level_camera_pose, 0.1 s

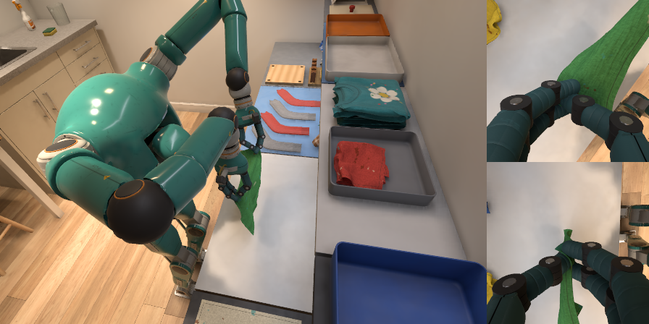R -61 612 475, 6 99 -14, -97 9 23, 0, tips 0 -3 145, 12 3 146, -12 3 147. L -5 630 679, 19 88 -44, -92 0 -40, 0, tips 0 0 143, 12 3 145, -12 -2 146. Base. Camera 877, -5 71 70, 100 7 0
R485653369506599486403509523000t500500500i500500500m500500500 L499658420519588456408500460000t500500500i500500500m500500500 B500500500

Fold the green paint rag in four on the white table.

R484651369506598482403509522000t500529480i500479488m500476486 L498659420519588457408500460000t500477485i500519488m500522488
